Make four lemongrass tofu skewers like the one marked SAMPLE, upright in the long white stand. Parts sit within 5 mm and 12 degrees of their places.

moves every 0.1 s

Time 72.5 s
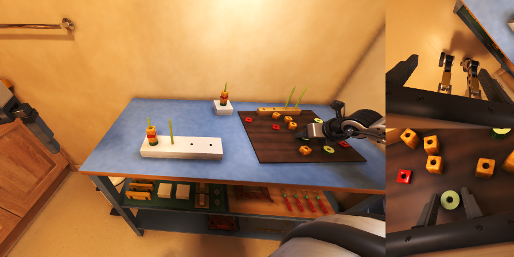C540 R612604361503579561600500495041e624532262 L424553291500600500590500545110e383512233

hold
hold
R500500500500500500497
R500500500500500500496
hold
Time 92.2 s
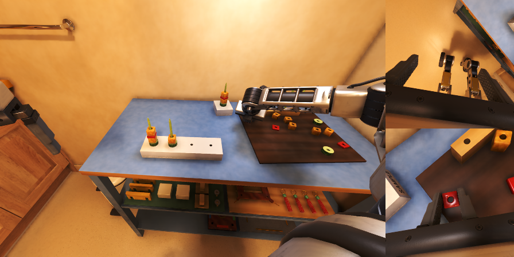C540 R567605391529579554588500453029e599537312 L424553291500600500590500545110e383513233

R500500500500500500497
hold
R499498500
R497488498
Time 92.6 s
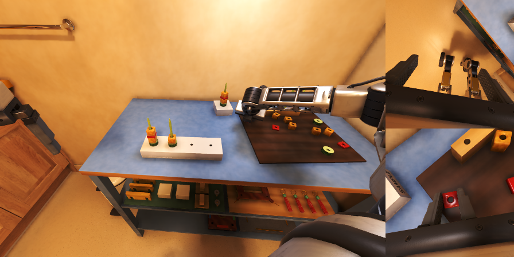C540 R566604391529579554588500453027e599537312 L424553291500600500590500545110e383513233

R492477496
R482468491500499500500e502488500
R472465486500496500500
R465466482500495500500
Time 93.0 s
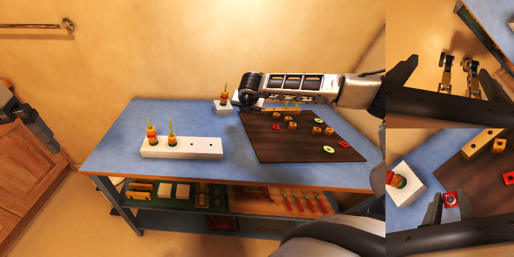C540 R557589386526579556590500457027e599533312 L424553291500600500590500545110e383512233

R461470480500494500500
R457474479500492500500
R456477478499492500500
R456479478499492500500
